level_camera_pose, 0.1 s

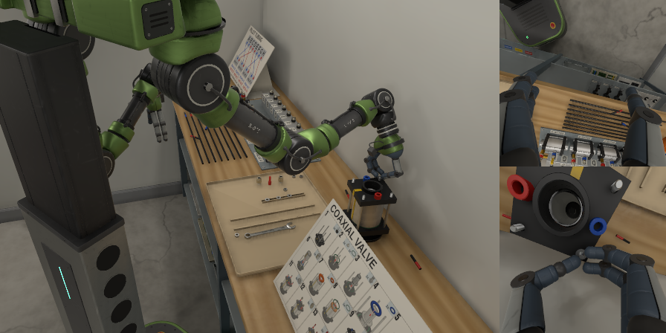R 413 749 1078, -4 100 -2, -62 -1 78, 3, tips 0 -11 130, 12 11 131, -12 6 130. L -339 740 1368, 0 100 0, -46 0 89, 126, tips 0 75 145, 12 -74 147, -12 -74 147. Base. Camera 1780, 0 55 83, 100 -1 0
R603687520496600498438499578003t500500500i500500500m500500500 L415685592500600500454500589126t500500500i500500500m500500500 B500500500

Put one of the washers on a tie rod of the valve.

R603688520496600498438499578000t500504497i500496498
